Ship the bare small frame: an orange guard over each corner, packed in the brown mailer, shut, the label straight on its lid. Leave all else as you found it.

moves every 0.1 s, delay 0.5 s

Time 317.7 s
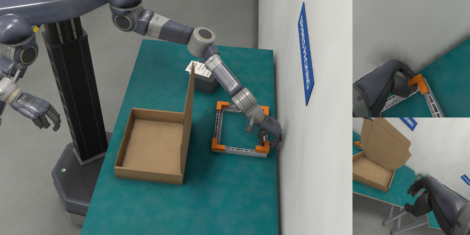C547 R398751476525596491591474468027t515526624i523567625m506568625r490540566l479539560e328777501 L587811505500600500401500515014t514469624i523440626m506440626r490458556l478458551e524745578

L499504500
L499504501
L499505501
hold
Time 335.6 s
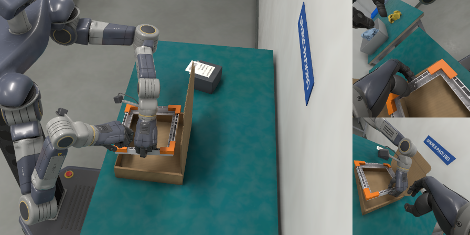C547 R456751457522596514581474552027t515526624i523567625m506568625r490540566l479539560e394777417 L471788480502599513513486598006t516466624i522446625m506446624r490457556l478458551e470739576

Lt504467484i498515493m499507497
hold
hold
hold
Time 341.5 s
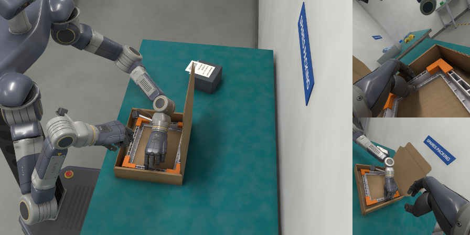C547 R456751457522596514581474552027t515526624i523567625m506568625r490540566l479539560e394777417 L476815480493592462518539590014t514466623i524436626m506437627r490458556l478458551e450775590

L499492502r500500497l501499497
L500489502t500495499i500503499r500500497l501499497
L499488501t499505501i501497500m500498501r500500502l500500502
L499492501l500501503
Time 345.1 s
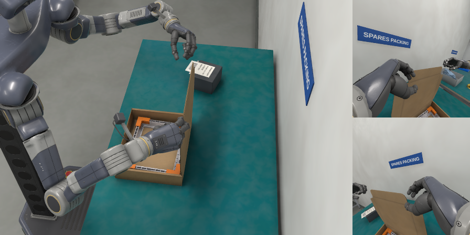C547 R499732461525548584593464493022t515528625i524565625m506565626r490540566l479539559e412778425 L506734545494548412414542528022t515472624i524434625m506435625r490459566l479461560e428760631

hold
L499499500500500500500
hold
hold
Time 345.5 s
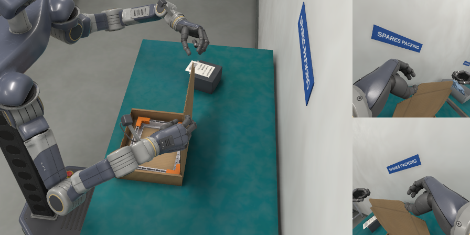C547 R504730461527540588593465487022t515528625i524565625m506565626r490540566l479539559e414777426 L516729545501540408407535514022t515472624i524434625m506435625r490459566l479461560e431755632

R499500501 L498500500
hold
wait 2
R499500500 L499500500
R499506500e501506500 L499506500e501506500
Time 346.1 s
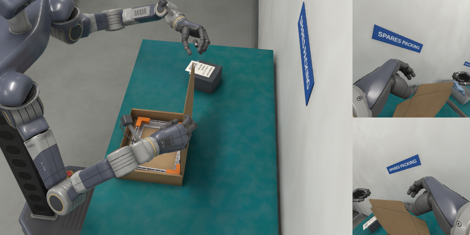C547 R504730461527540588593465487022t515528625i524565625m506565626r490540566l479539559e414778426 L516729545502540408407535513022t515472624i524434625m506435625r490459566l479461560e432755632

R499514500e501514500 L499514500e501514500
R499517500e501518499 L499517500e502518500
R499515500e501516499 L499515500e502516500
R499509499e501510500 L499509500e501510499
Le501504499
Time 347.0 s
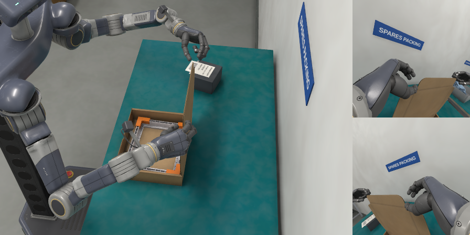C547 R504737461527540588593465487022t515528625i524565625m506565626r490540566l479539559e414785426 L516737545502540408407535513022t515472624i524434625m506435625r490459566l479461560e432762632

R501499508501500502500 L498500491500499502500
R503499517501500505500 L496501482501499504500
R503499524501500505500 L495500476501500505500
R502498526501500505500 L496499474501500505500
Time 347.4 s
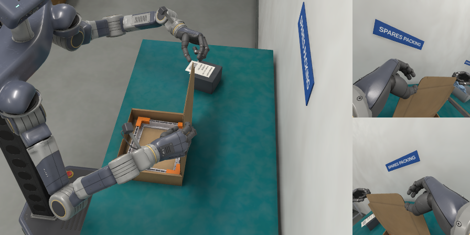C547 R504738461527540588593465487022t515528625i524565625m506565626r490540566l479539559e414786426 L516737545502540408407535513022t515472624i524434625m506435625r490459566l479461560e432763632

R502498523501500505500 L496499476501500505500e513481500
R501499518500500504500 L496498481500500504500e510483500
R500499510 L497498490500500502500
hold
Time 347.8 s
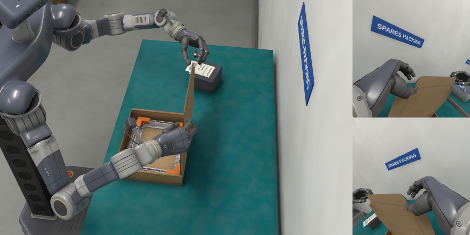C547 R505738466525540588594470487022t515528625i524565625m506565626r490540566l479539559e415785426 L515738540501540409406531513022t515472624i524434625m506435625r490459566l479461560e433761632

hold
Rt500505500i500496500m500495500 L499500500t500497500i500503500m500503500
Rt500506500i500495500 Li500504500m500504500
Rt500506500i500495500m500494500 Lt500496500
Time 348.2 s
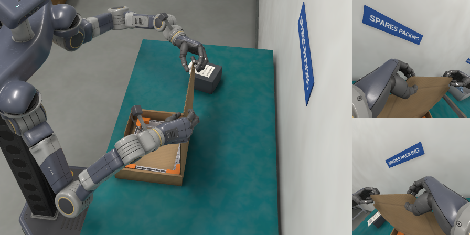C547 R506737475522541588596476487022t515528625i524565625m506565626r490540566l479539559e419784427 L514737530498541409404524513022t515472624i524434625m506435625r490459566l479461560e438753632

Rt500506500i500495500m500494500 Li500504500m500504500
Rt500505500i500495500m500494500 Lt499497500i500504500m500504500
Rt500505500i500495500m500494500 Li500504500m500504500
Rt500505500i500495500m500494500 Lt500497500i500504500m500504500
Ri500494500 Lt500497500i500504500m500504500
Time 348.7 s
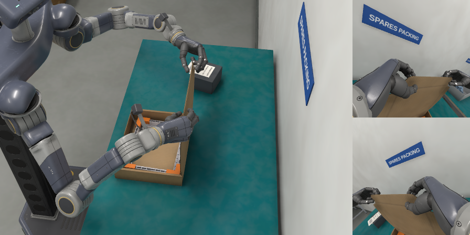C547 R506737476523541588596476486015t515532625i524562625m506562626r490540566l479539559e419784428 L514738530498541409404524513018t515470624i524436625m506437625r490459566l479461560e438753632

Rt501510496i499495498m500496497r500500499l500500499 Li500504500m500504500
Rt502521490i497491495m499492494r500500497l501500497 Lt500497500i500504500m500504500
Rt503530485i496487493m499489492 Lt500497500i500505500m500504500
Rt503528487i497487494r500500497 Lt500497500i499500500
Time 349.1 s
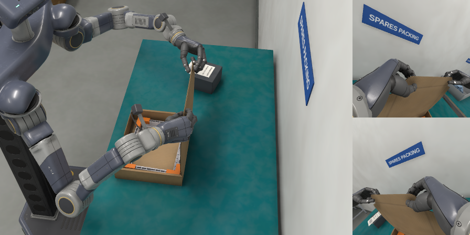C547 R506737475523541588596476486002t515538625i524556626m506554626r490540566l479539559e419784428 L514738530498541409404524513009t515466624i524442625m506442625r490459566l479461560e438753632

Rr500500497l501500497 Lt500497499i499504498m500501499
Rm497489494 Lt501486495i497508497m499505497r500500498l500500498
Rr500500497 Lt503477490i497514494m499510494r500500497l501500497
Rr500500497l500500498 Lt503475489i496515494m499511494
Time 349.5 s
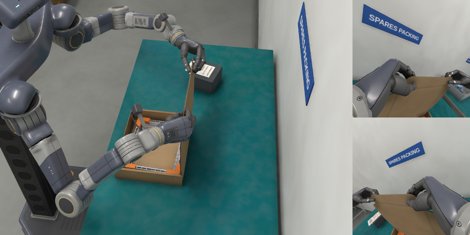C547 R506737476522541588596476487000t516539624i524555626m506551625r490540565l479539558e419784428 L514738530498541409404524513003t515464624i524445626m506446625r490459566l479461560e438753632

R499499499500500499500 L498499500500500499500t502478491i497514495r500500497l501499497
R497498500500500494500 L497499500499500494500t502477490i497514494r500500497
R495498500499500489500r499501498l500501499 L495499501499500489500t501484493i498511495m500507496l501500498
R494498500498500485500 L493498501498500485500t501482492i497512495r500500497l500500498
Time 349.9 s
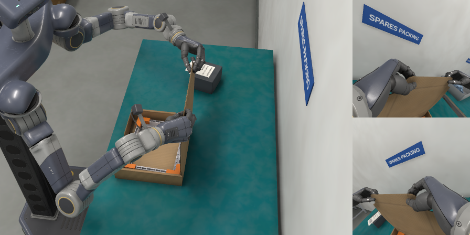C547 R506737476522541588596476487000t516540624i523555625m508551624r491540561l480539555e419784428 L514738530498541409404524513000t515461624i524446626m506449624r490459565l478461559e438753632

R493499500498500483500 L493499501498500483500t501479491i496513495m499508496l500500498
R493500500498500483500t502527487r500501499l500501499 L494500500498500483500t502476489i497515493m498509495r500499497l500500498
R494501500498500483500 L494502500498500483500t501475489i497516493r500499497l500499498
R494502501498500482500i497485494m498491495r500501499l500501499 L494503501498500482500e489537479
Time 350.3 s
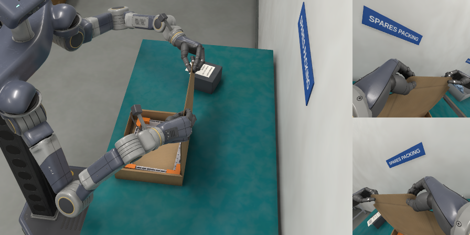C547 R506737476525540588595470487000t516540624i523555625m508551624r491540559l479539553e417786429 L514737530500540408405530513000t516461624i524446626m506450624r490459561l479460555e437757632

R494503501498500482500 L494503500498501482500m501507496r500499498e490537475
R495503501497500482500 L494503499498501482500e491536470
R495504501497500482500t500526488i497484493r500502499 L495504499498500482500t498475488i494518492m501505497r499499499l500499499e490534467
R496505501498500483500 L495505499498500482500e491530467
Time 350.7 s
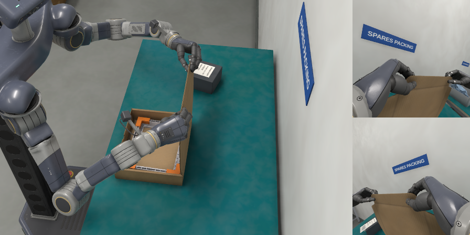C547 R504737476535536587584448488000t517540624i524556625m507550624r490541557l479541552e412793436 L512737531510536407416553511000t517461624i524445626m505451624r490459558l479460553e432772626

R496507501498499483500t498525488i497482492m499493496 L496507499498501482500t496476489i495520492m499505498r499499499e492525468
R497509501497499482500 L497509499498501482500t495479490i499521491m499506497r500499500
R499510501497500482500t496523489i496479491 L499511499498500482500
R500513501497500483500 L501513499498499483500t494481491i502521491m499508496
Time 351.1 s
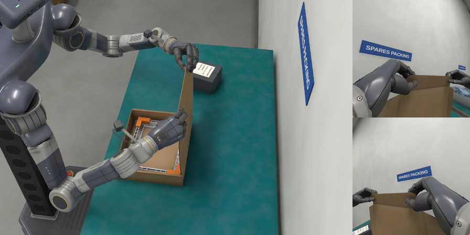C547 R502738476543529586570429490000t518541624i523557626m507550624r490541556l478541551e408797441 L510738531517530406430571510000t519460624i526444626m506452623r490458556l478459552e429783618

R503516501497500483500 L503516499498500483500
R505519500497500484500t494520490i497478491m498489494 L505519498498500483500t492483492m500511494
R506521500497500485500 L505521497499500484500t490484492i497518493m501512493
R507522500498500487500t494520490i500483493m497485493 L505522497500501487500t489482491i495517492m500515491
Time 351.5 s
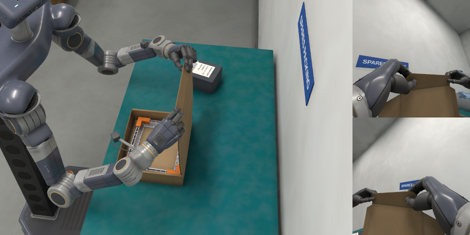C547 R500740476550518585545411493000t520543623i525560627m507550624r490543556l478541551e405801448 L508740531524519405455589506000t519457622i517444626m506450624r490457556l478458551e424796601

R508521499498500491500t498524488i502488495m497487494 L504521497500501490500t493481491i495514494
R508519499499499495500 L505519497500501494500t499481491i495511495m496520489
R504516501499499498500t503518492i499493497m495485493 L507517498501500498500t505486495i498505498m502516493
R498509503t503504499i499497499m498493497 L502511499t505496500i500501500m503509497
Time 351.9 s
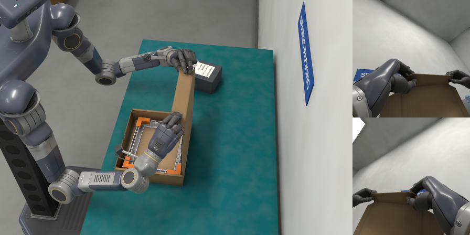C547 R501745476554508584520402496000t518543623i519555625m509555625r490543556l478541551e406802452 L509745532529508405480598502000t519457623i526445626m508446626r490457556l478458551e424799593

R493501504t504496502i499500500m500496499 L494503499503500503500t504503501i501499500m500504498e492503505
R488495504499499505500t505494502i500502500m500497498 L489495499503500505500t503505501i501499499m499503498
R485489505499499507500t504494501i500503500m500499498e488503498 L486489500502501508500t502506501i501496500m499502498
R487484504500499512500t502495500i500504500m500501498 L487485500502501512500t501506501i500496500m500500499
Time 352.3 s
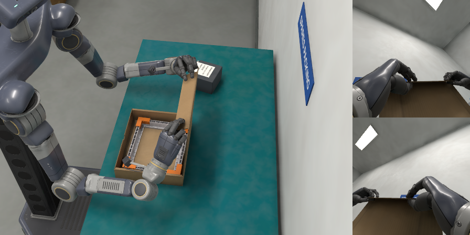C547 R503750475555501583507400497000t510543623i522552624m510559627r490543556l478541551e408801453 L510750531529501404494600499000t505456621i524451624m502438629r490457556l478458551e426799591

R490482499502499517500t501489500i500512500m499509498r500498504l500500503 L490482503503500516500t503512501i501488500m500494498r500502503l501502502
R491485486503499518500t502490500i501513500m499507499l500499503 L496485516503500518500t504511501i499486500m501495498r500503504l501503503
R492489471502500517500i501509501m498504500r500498507l501498506 L501489530502500518500t505508501i499487499m501498498r500501505l500501504
R494495461502501517500i501503501m498500500r500500504l500499504 L504494539502499518500t503504501i498496500r500501503l500501503e497490526
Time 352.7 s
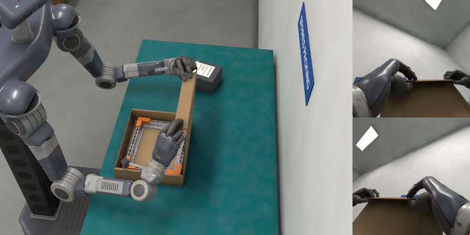C547 R500750476555503583510400497003t512539624i522554625m510560627r490543556l478541551e404803453 L508750531530503405491600501002t509458622i525447625m505436628r490457556l478458551e422801592

R495499457503501518500r500500502l500500503 L506498543502499518500t502502501i499501501r500500502e497489528
R497504461504502518500i501499500m498499500r500500502l500500502 L507503539501498517500i499503501r500500502l501500502e496490523
R500507468505503517500 L508507531500497518500r500500502l501500502e495492519
R501509473505504517500 L508509526500496518500t501500500r500500502e495492517
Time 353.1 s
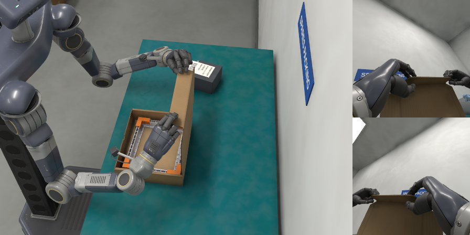C547 R496744474552512584530405495019t514531624i522563624m509567625r490541559l478541553e402803451 L505744535528513405470595504019t511468623i526436625m505433626r490459558l479460553e419800596

R501510477504504517500r500500502l501500501 L507511521500496518500r500500502l500500502e495492516
R502512485504504517500 L506512513500496518500r500500502e495492514
R504513493505504517500 L506513506500496517500r500500502l500500502e496492513
R505514499505504517500r500499501 L505514501500496517500
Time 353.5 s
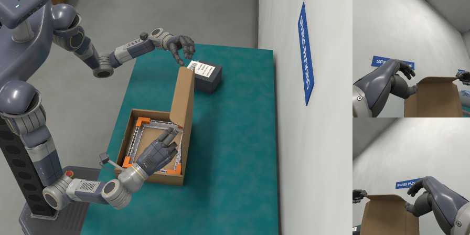C547 R494744456550522584554417490024t515528624i523566625m507567625r490541563l478540557e401801444 L508744552525522406445584505025t514473624i524432626m506433625r490459562l478461556e417796607

R505515502504503517500 L504515497500496518500
R505516503504503517500 L504515496500496518500
R505516502504504518500 L504515496500496518500
R505515502504504518500 L504515496500496518500
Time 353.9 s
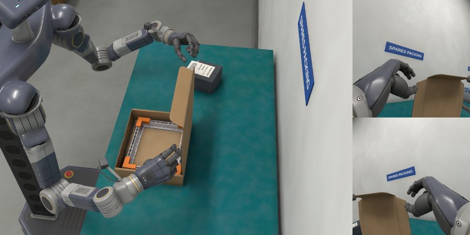C547 R496750446547529583575438479024t515527624i524566625m506566625r490541565l479540559e399799440 L512750561523530407422562501024t515473625i524433626m506433625r490459565l478461559e414792615

R505515502505504517500 L505515496500496517500e506485514
R505515502504504516500 L505515497500496517500
R505514502504504515500e503495491 L504514497500497516500
R504511502504503513500 L503512497500498514500
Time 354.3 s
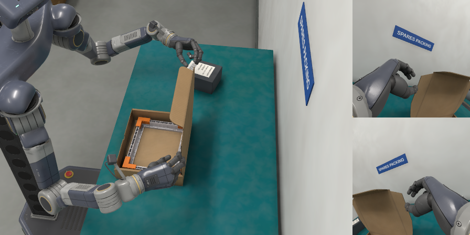C547 R498757447543535583588461471024t515527624i524566625m506566625r490540566l479540559e399799438 L514757561519536409408539496024t515473625i524433626m506433625r490459566l478461560e414788620

R503509501502502510500 L502509498500498511500
R501505501501501506500 L500504499500498506500
L499501499
hold
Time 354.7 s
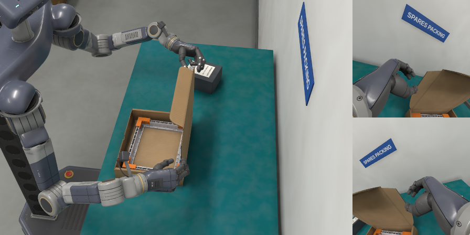C547 R500764447539540583592484464024t515527624i524566625m506566625r490540566l479540559e400798437 L516764559515540410402516491024t515473625i524433626m506433625r490459566l478461560e416783625

L499499500
hold
hold
L499499499
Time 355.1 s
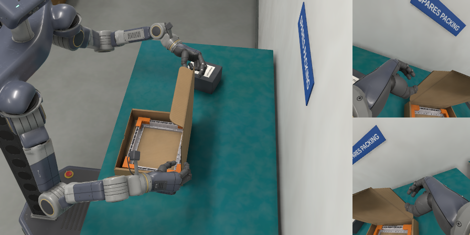C547 R502768448535542584592501461024t515527624i524566625m506566625r490540566l479540559e401796434 L518768558511542410401500487024t515473625i524433626m506433625r490459566l478461560e419780627

hold
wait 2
R501499507 L498500492
R502499515 L497500485
R503500520 L497499481
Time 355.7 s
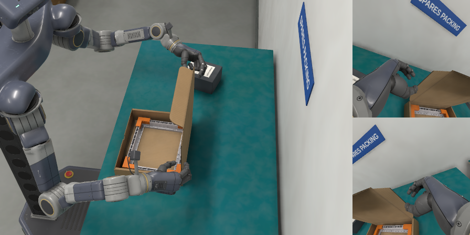C547 R502768448535542584592501461024t515527624i524566625m506566625r490540566l479540559e401796434 L518768558511542410401500487024t515473625i524433626m506433625r490459566l478461560e419780627

R502500521 L496499480e507498499
R502500519 L496500481
R501499515 L497499485
R500499508 L498499492
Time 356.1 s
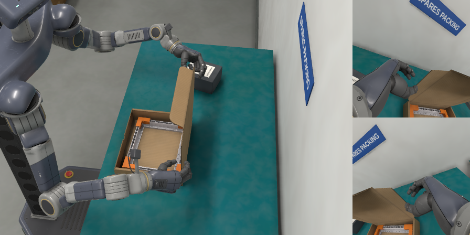C547 R503768451535542584592500461024t515527624i524566625m506566625r490540566l479540559e402797435 L517768555511542410401500487024t515473625i524433626m506433625r490459566l478461560e419780626

hold
hold
Rt500503501i500496500m500496500 Lt500495500i500505500m500504500
Ri500495500m500495500 Li500506500m500505500
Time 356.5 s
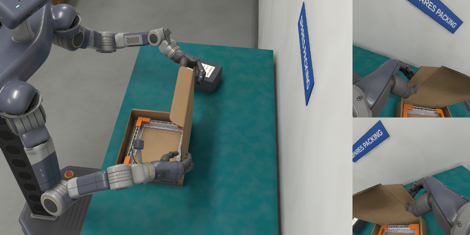C547 R504768459535542584592501461024t515527624i524566625m506566625r490540566l479540559e402798437 L516768547511542410401500487024t515473625i524433626m506433625r490459566l478461560e421780626

Rt500504500i500495500m500495500 Lt500495500i500506500m500505500
Rt500506500i500495500m500495500 Lt500495500i500506500m500505500
Ri500495500m500495500 Lt500495500i500506500m500505500
Rt500505500i500495500m500495500 Lt500495500i500506500m500505500
Rt500505500i500494500m500495500 Lt500495500i500506500m500505500
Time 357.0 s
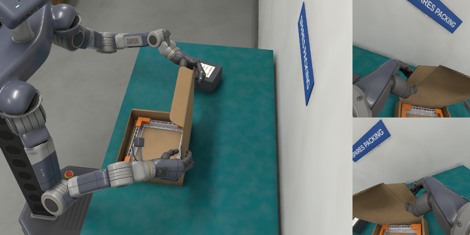C547 R504768460535542584592500461023t515528624i524565625m506566625r490540566l479540559e402798438 L516768546511542410401500487023t515472625i524434626m506434625r490459566l478461560e422780625

Rt500505500i500494500m500495500 Lt500495500i500506500m500505500
Rt500505500i500495500m500495500 Lt500495500m500505500
Rt500501499i500498499m500499499 Lt500495498i499504498m500503498
Rt501511496i498495498m499495497r500501499l500500499 Lt501484493i497509496m500507495r500500498l501500498
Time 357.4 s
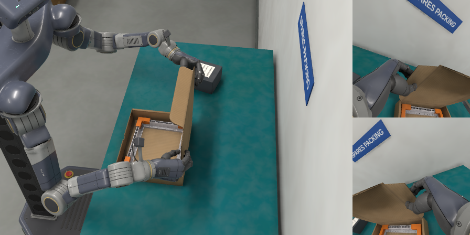C547 R504768460535542584592501461010t515534625i524559626m506559625r490540566l479540559e402798438 L516768546511542410401500487009t515465625i524442626m506441626r490459566l478461560e422780625

Rt503522491i497491496m499490494r500500497l500500497 Lt503474488i496512494m499511493r500500497
R498499500500501500500t504528487i496487494m499487493 L499500500500499500500t504472486i496513493m499512493l501500497
R496500500500506500500r500500497 L496500500500494500500t504473487i497514493r500500497l501500497
R493500501500511500500i497486494m499486493r500500497l501500498 L492500501501489500500i498514494r500500497
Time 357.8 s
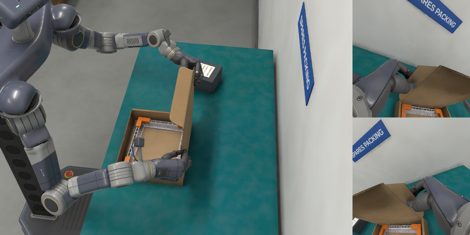C547 R504768460535542584592500461001t515538625i524553626m506554626r490540566l479540559e402798438 L516768546512542410401500487001t515462625i524447626m506445626r490459566l478461560e422780625

R490500502500515500500m498486492l501501498 L489500501501485500500i498515494m498513493l500500498
R489500503500517500500m497485492r500500497l500501498 L489500499500483500500i496514494r500500497l500500498
R490499504500517500500i497487494r499500497l500500498 L489500498500483500500
R491500506500517500500 L490500496500483500500m500515492r500499497l500499498e494521474
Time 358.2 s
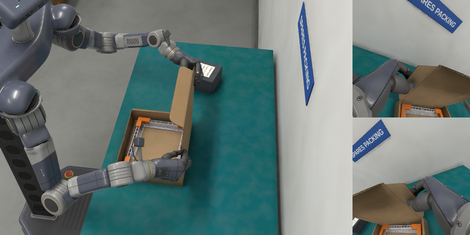C547 R504768460536542583592501461000t515540624i523552625m506554625r491540564l479540557e402798438 L516768546512542410401500487000t515460624i522448625m506446625r490459563l479461557e422781625

R492500508500517500500i496488494r500501497l500501498 L490500494500482500500e497519472
R493499510500517500500 L490500492500482500500
R493499512500516500500m499483490l500501498 L490500490500483500500t506475489r499499498l500499499
R494500514500516500500 L490500487500483500500
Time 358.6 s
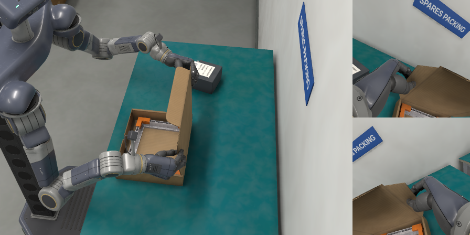C547 R501768461552542574581501442000t514541624i524551625m506555626r491540561l479540554e397802446 L513768546530543415406500466000t514459624i524449625m505445625r490460560l479461555e417787620

R495500516500515500500t507523489m499481489r499501499 L491499485500484500500t506476489m495516491l500499499
R496500518500514500500 L491499484500486500500
R497500518501511500500t508521491i497485494r499502499 L492500484500489499500i497516493m495518490r500499499l500499499
R498500517501508500500t505515494i498487495m498484492 L494500484500492499500t505483493i498513495m495515492r500499500e520497490
